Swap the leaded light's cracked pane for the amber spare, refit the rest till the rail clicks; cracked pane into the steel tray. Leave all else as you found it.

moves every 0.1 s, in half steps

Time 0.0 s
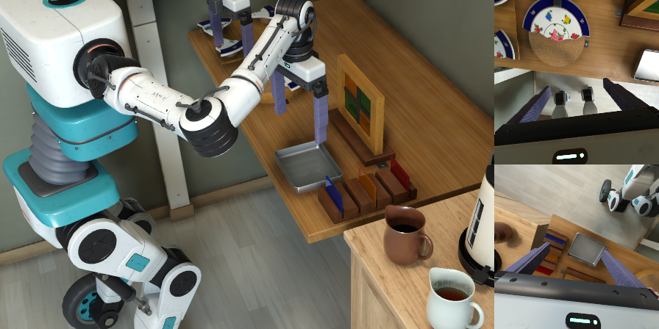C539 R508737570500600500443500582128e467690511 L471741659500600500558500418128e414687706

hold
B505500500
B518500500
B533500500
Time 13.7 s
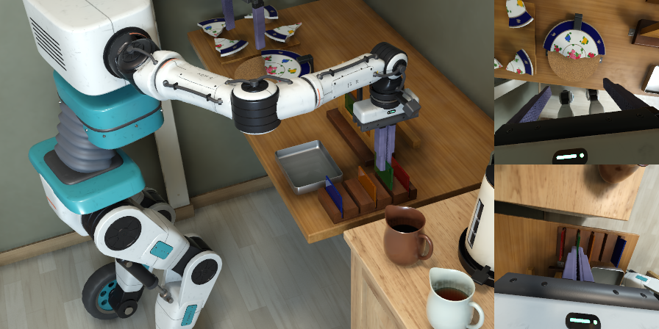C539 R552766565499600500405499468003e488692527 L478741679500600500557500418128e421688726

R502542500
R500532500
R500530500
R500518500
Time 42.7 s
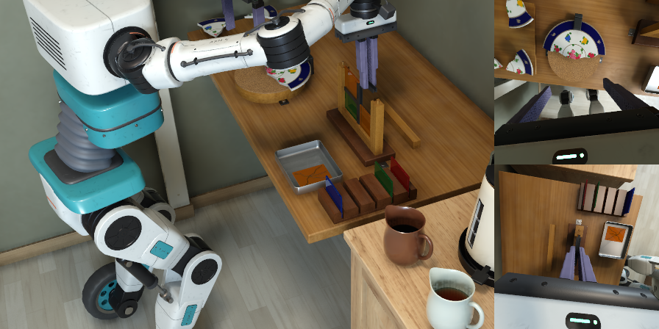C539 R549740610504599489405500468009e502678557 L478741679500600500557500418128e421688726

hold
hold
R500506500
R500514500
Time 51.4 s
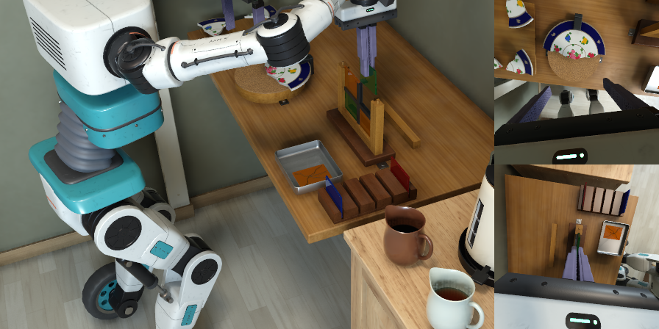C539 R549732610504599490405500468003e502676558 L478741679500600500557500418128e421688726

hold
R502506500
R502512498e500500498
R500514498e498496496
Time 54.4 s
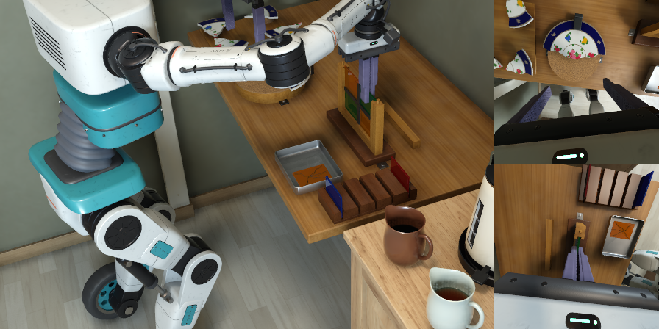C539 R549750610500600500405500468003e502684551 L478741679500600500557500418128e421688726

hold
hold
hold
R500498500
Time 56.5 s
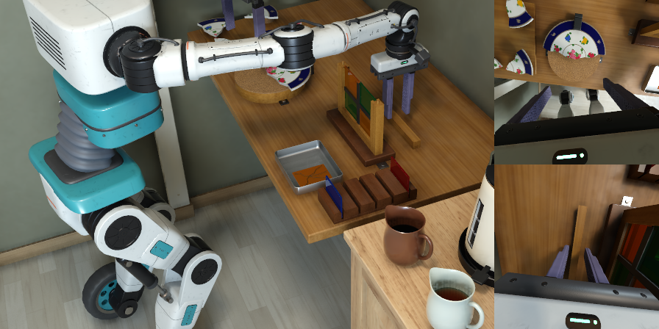C539 R570775629500600500405500468038e507699588 L478741679500600500557500418128e421688726

R500512500
R500526502
R500534502
R502534502
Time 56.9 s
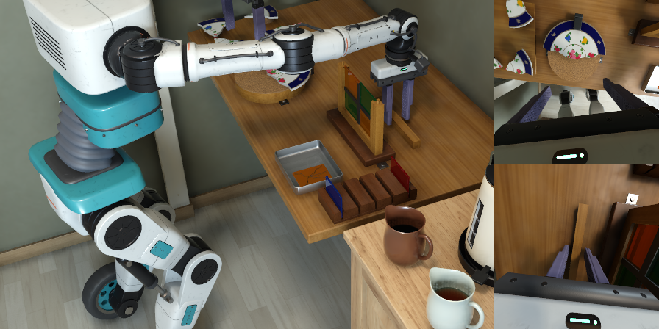C539 R570781629500600500405500468038e507701589 L478741679500600500557500418128e421688726

R502522502
hold
hold
R500500500500500498462
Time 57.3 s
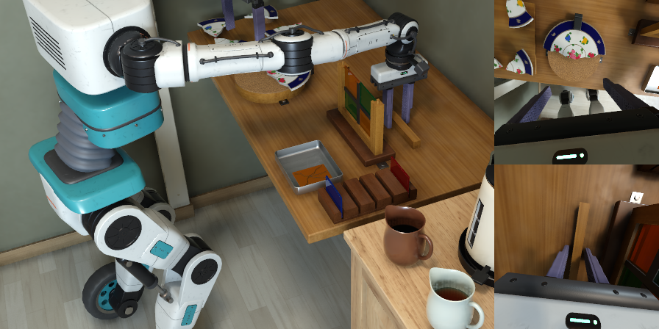C539 R570783629500600500405500468038e507703591 L478741679500600500557500418128e421688726

hold
hold
hold
hold
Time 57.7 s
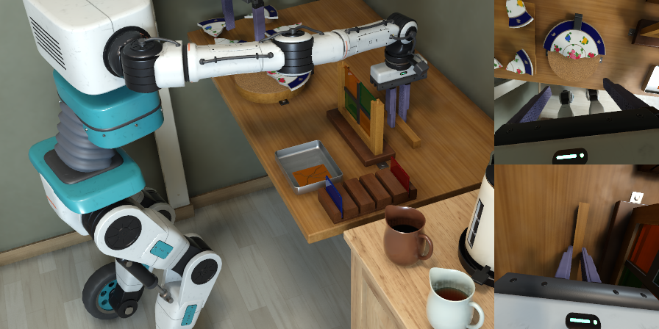C539 R570783629501600500405500468019e507703590 L478741679500600500557500418128e421688726

hold
R500498500
R498490500
R498476500
R498444498e503464490 Le500502500
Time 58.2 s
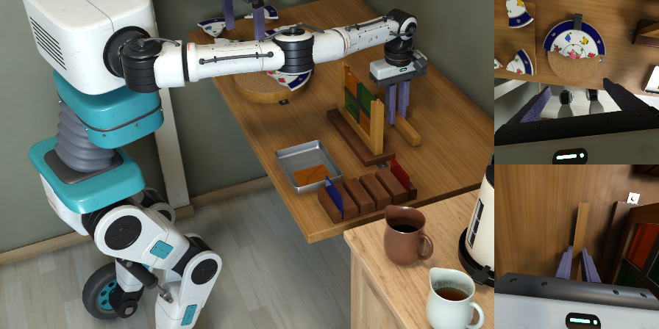C539 R570781630501600500405501468019e507701589 L478741679500600500557500418128e421688726

R496408496e505446484
R488388495e503442472
R478384493e498440464
R465384486e498442454
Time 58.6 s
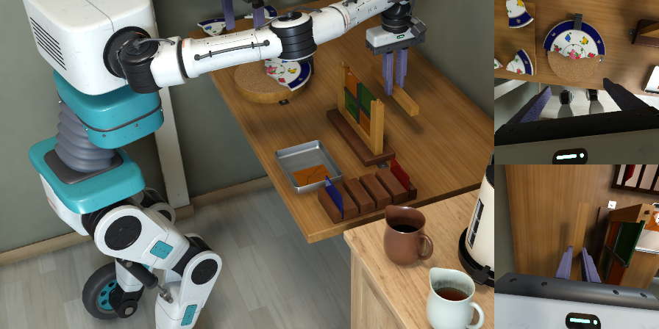C539 R567758629501600500405501468019e507689582 L478741679500600500557500418128e421688726

R453392480e493444446
R435412473e488456428
R418434466e484468417
R426470470
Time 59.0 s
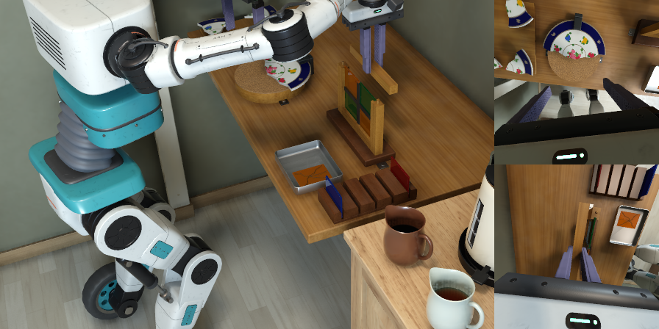C539 R551737622502600500405502468019e504678565 L478742679500600500557500418128e421688726

R443508477
R467518490
R490510497
R498502500
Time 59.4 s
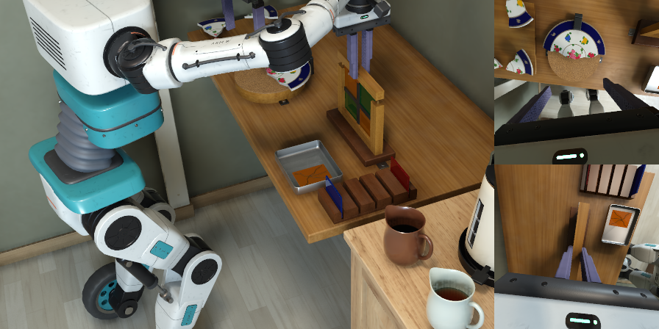C539 R545739620501600500405501468019e503679558 L478741679500600500557500418128e421688726

hold
hold
R502506500
R502512500500498502500
R502514500
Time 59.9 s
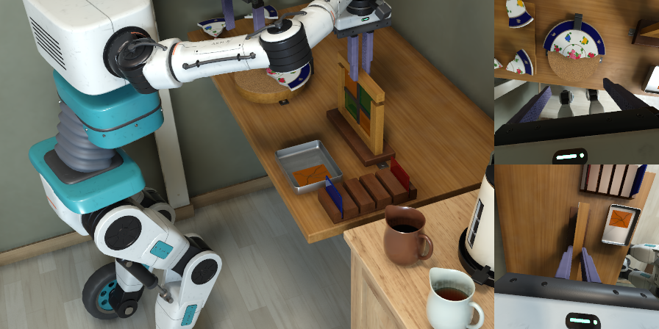C539 R546741620499600500405500467019e503680558 L478741679500600500557500418128e421688726

R500514500500500500500
R500512500
R500510500
R500506500
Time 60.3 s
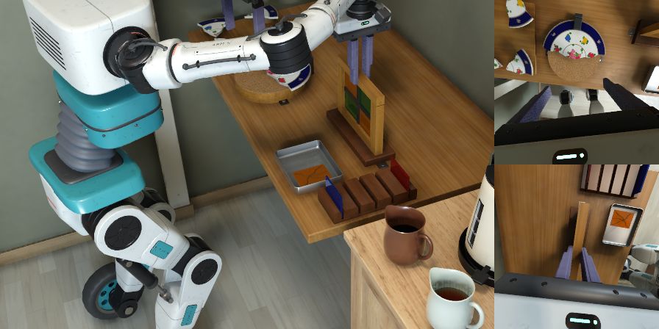C539 R546743620500600500405500467019e503681558 L478741679500600500557500418128e421688726

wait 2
R500508500
R500512500
R500516500
R500520500
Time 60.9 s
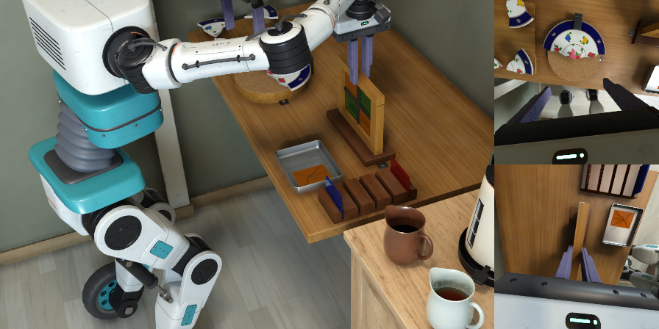C539 R546743620501600500405501467019e503681558 L478741679500600500557500418128e421688726

R500526500
R500528500
hold
hold
R500516500
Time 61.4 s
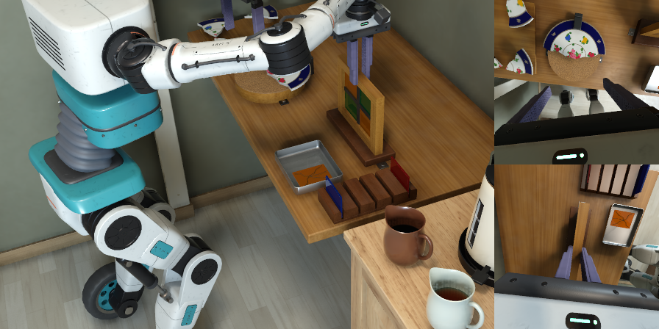C539 R545743620501600500405501467019e503681558 L477741679500600500557500418128e421688726

R500506500
R500500500
R500496502
hold
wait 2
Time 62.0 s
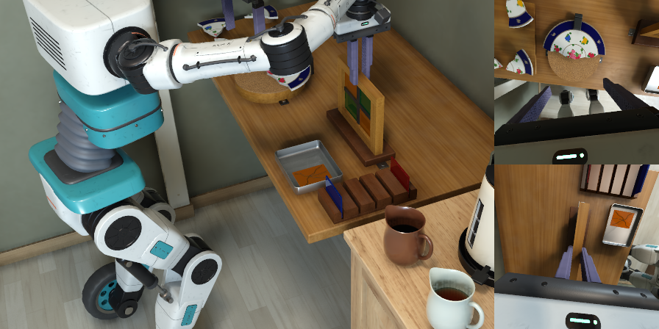C539 R545743620500600500405500467019e503681558 L478741679500600500557500418128e421688726

R500500500500500500500
hold
hold
hold
R500500500500500500531
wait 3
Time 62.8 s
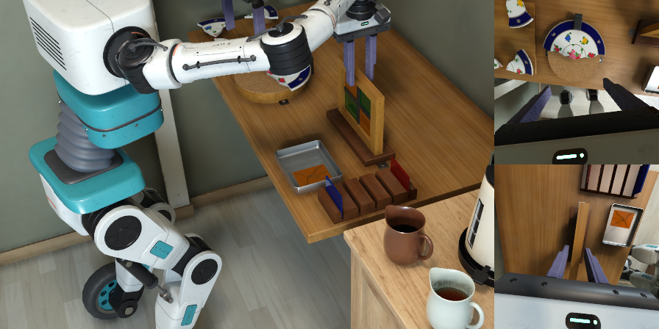C539 R545743620500600500405500467038e503681558 L478741679500600500557500418128e421688726

hold
hold
R500490500
R500462500
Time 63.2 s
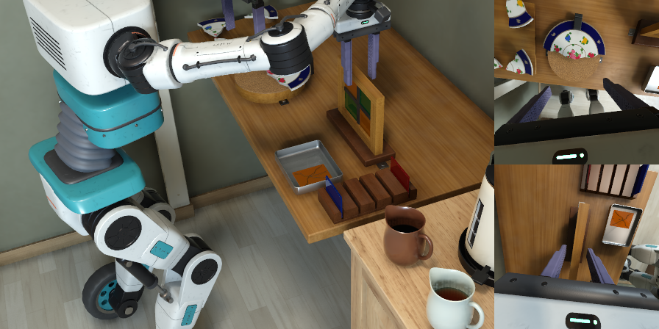C539 R546741620500600500405500467050e503681558 L478741679500600500557500418128e421688726

R492436498
R474420491
R447422481
R416438470e477484449
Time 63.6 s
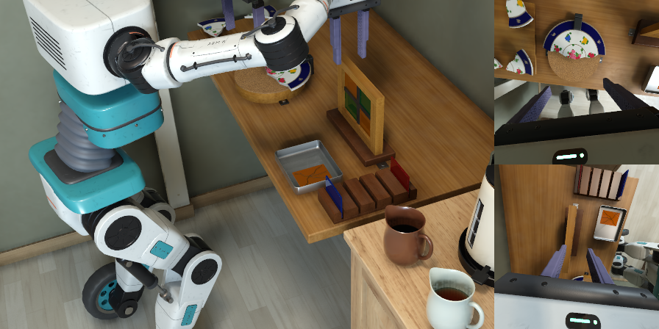C539 R537724617501600500405501467050e501677555 L478741679500600500557500418128e421688726

R400460465e473488441
R408480467
R433492475
R467500488
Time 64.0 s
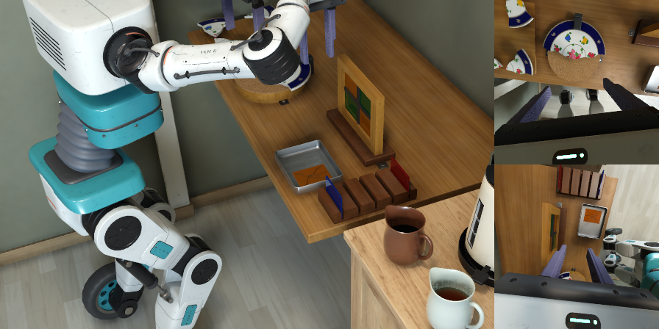C539 R520720611501600500405501467050e496676544 L478741679500600500557500418128e421688726

R492502498
hold
hold
hold
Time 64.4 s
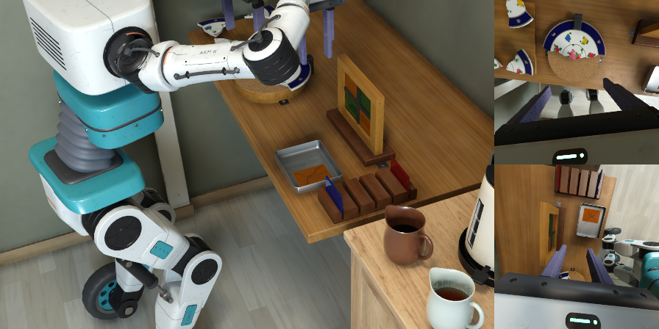C539 R520720611500600500405500467050e496676543 L478741679500600500557500418128e421688726

R500500500
hold
hold
hold
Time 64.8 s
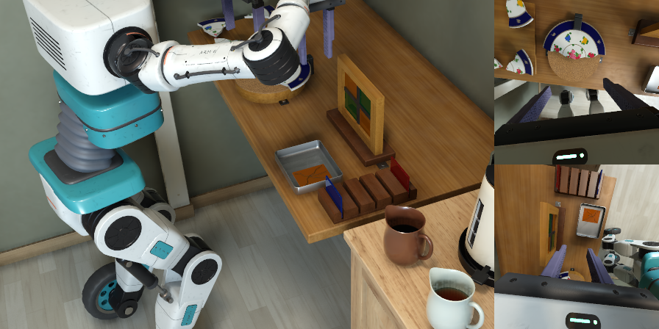C539 R520720611500600500405500467050e496676543 L478741679500600500557500418128e421688726

hold
hold
hold
hold
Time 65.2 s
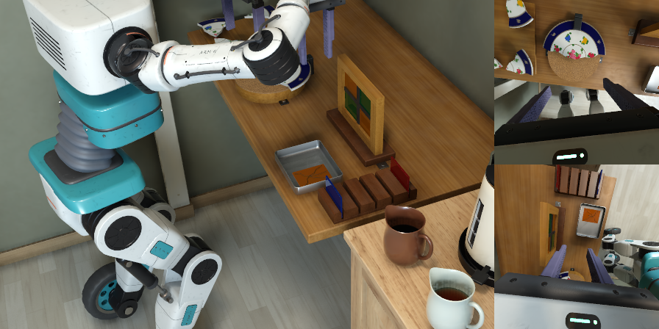C539 R520720611500600500405500467050e496676543 L478741679500600500557500418128e421688726

done
